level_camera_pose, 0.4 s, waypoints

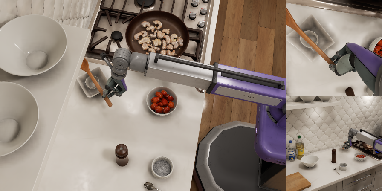R -121 1392 708, -58 61 -55, 48 79 38, 4, tips 16 37 122, 24 56 122, 6 55 122, -8 28 64, -17 31 56. Camera 1469, 3 89 45, 100 -3 0
R470848427442561445548579538004t500500500i500500500m500500500r500500500l500500500

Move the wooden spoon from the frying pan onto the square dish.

R470849427442561446548579538000t502520491i498491497m499492496r500500499
